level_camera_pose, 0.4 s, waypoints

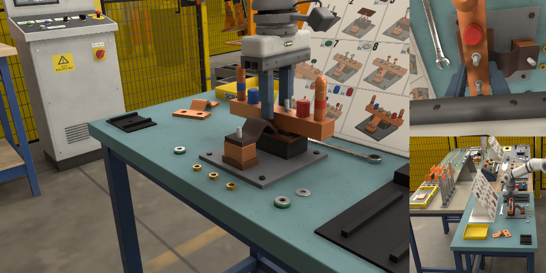R 106 190 596, 0 100 0, -79 0 -61, 32. Base. Camera 1120, -2 36 93, 100 6 0
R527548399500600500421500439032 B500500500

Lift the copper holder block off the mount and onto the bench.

R526530400501600499418500442000
